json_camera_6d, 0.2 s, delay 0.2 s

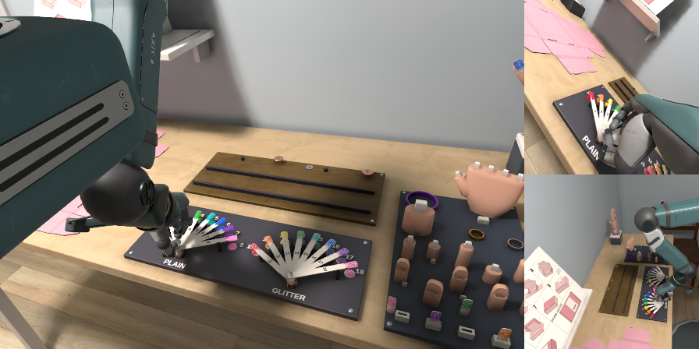R -144 120 621, 9 81 58, 14 -59 80, 4, tips 18 32 107, 18 59 108, 6 44 68. Base. Camera 1273, -9 -82 -56
{"arm": {"position": [-0.144, 0.120, 0.621], "rotation": [-0.986, -0.005, 0.164, 0.135, -0.589, 0.797], "gripper": 0.004, "thumb": [0.018, 0.032, 0.107], "index": [0.018, 0.059, 0.108], "middle": [0.006, 0.044, 0.068]}, "base": [0.000, 0.000, 0.000]}

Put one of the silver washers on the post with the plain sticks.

{"arm": {"position": [-0.144, 0.125, 0.623], "rotation": [-0.987, -0.005, 0.164, 0.135, -0.589, 0.797], "gripper": 0.001, "thumb": [0.018, 0.034, 0.106], "index": [0.019, 0.055, 0.106], "middle": [0.006, 0.044, 0.068]}, "base": [0.000, 0.000, 0.000]}
